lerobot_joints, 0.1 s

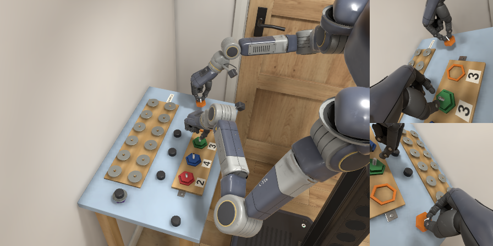R joints 74 55 -95 93 64 -51 -16, 494 -252 65, 0 0 -100, 83 55 0, 0, tips 15 39 124, 16 57 126, 7 43 68, -10 40 60, -21 40 54. L joints 24 40 -85 96 22 -62 29, 445 -60 70, 4 -3 -100, -76 64 -5, 7, tips 15 -31 124, 16 -62 126, 6 -44 73, -10 -40 66, -21 -39 58. Torso joints 646. Base. Camera 257 710 935, 21 -67 -72, -95 -30 0
{"right_j1.pos": 73.5, "right_j2.pos": 54.6, "right_j3.pos": -94.8, "right_j4.pos": 92.7, "right_j5.pos": 63.7, "right_j6.pos": -51.3, "right_j7.pos": -15.5, "right_grip.pos": 0, "right_thumb_x.pos": 15.3, "right_thumb_y.pos": 39.1, "right_thumb_z.pos": 124.2, "right_index_x.pos": 16.4, "right_index_y.pos": 56.5, "right_index_z.pos": 125.9, "right_middle_x.pos": 6.8, "right_middle_y.pos": 43.5, "right_middle_z.pos": 67.6, "right_ring_x.pos": -9.7, "right_ring_y.pos": 39.8, "right_ring_z.pos": 60.0, "right_little_x.pos": -21.1, "right_little_y.pos": 39.6, "right_little_z.pos": 54.3, "left_j1.pos": 24.0, "left_j2.pos": 40.4, "left_j3.pos": -85.1, "left_j4.pos": 95.9, "left_j5.pos": 21.6, "left_j6.pos": -62.2, "left_j7.pos": 29.4, "left_grip.pos": 7, "left_thumb_x.pos": 15.2, "left_thumb_y.pos": -31.2, "left_thumb_z.pos": 124.1, "left_index_x.pos": 15.7, "left_index_y.pos": -61.8, "left_index_z.pos": 125.8, "left_middle_x.pos": 6.2, "left_middle_y.pos": -44.2, "left_middle_z.pos": 73.1, "left_ring_x.pos": -9.7, "left_ring_y.pos": -40.4, "left_ring_z.pos": 65.5, "left_little_x.pos": -21.2, "left_little_y.pos": -39.1, "left_little_z.pos": 58.4, "t1.pos": 646.1, "forward.pos": 0.0, "left.pos": 0.0, "turn_left.pos": 0.0}

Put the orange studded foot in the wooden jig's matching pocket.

{"right_j1.pos": 73.3, "right_j2.pos": 54.1, "right_j3.pos": -96.4, "right_j4.pos": 100.5, "right_j5.pos": 56.2, "right_j6.pos": -53.3, "right_j7.pos": -4.6, "right_grip.pos": 0, "right_thumb_x.pos": 16.2, "right_thumb_y.pos": 49.6, "right_thumb_z.pos": 120.6, "right_index_x.pos": 18.1, "right_index_y.pos": 45.4, "right_index_z.pos": 122.3, "right_middle_x.pos": 6.8, "right_middle_y.pos": 43.4, "right_middle_z.pos": 65.4, "right_ring_x.pos": -9.7, "right_ring_y.pos": 40.8, "right_ring_z.pos": 57.9, "right_little_x.pos": -21.0, "right_little_y.pos": 40.6, "right_little_z.pos": 52.8, "left_j1.pos": 26.2, "left_j2.pos": 42.1, "left_j3.pos": -84.6, "left_j4.pos": 99.3, "left_j5.pos": 24.2, "left_j6.pos": -64.9, "left_j7.pos": 28.4, "left_grip.pos": 7, "left_thumb_x.pos": 15.2, "left_thumb_y.pos": -31.4, "left_thumb_z.pos": 124.1, "left_index_x.pos": 15.6, "left_index_y.pos": -61.8, "left_index_z.pos": 125.8, "left_middle_x.pos": 6.1, "left_middle_y.pos": -44.4, "left_middle_z.pos": 73.4, "left_ring_x.pos": -9.7, "left_ring_y.pos": -40.4, "left_ring_z.pos": 65.8, "left_little_x.pos": -20.7, "left_little_y.pos": -39.2, "left_little_z.pos": 58.8, "t1.pos": 646.1, "forward.pos": 0.1, "left.pos": 0.0, "turn_left.pos": 0.0}
